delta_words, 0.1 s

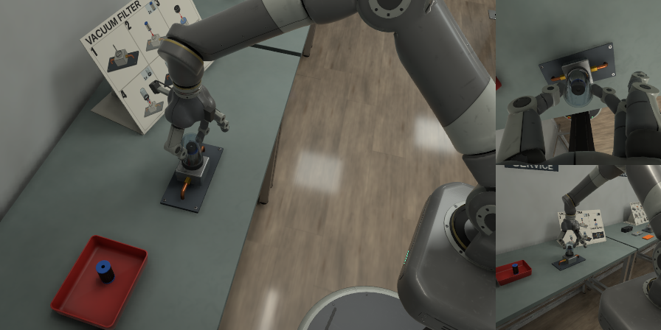R -96 809 706, 0 100 0, 56 0 83, 43, tips 0 -34 175, 30 102 174, 0 32 178, -30 98 176. Camera 936, 4 78 62, 100 -5 0

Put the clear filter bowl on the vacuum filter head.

R down 1 near 1 cw 26 close 15t500532488i500507496m500452476r500500500
